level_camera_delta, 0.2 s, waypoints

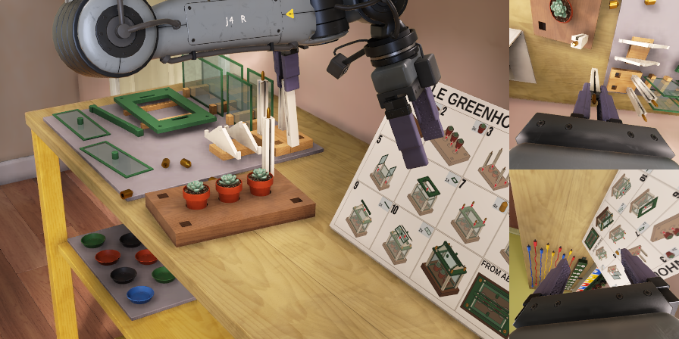R 228 427 1012, 35 92 -15, 39 0 92, 94. L 63 497 1482, 10 99 5, -47 1 88, 17. Base. Camera 688, 0 42 91, 100 0 0

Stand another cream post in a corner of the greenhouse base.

R500500500 L506502440500503498483 B500500500
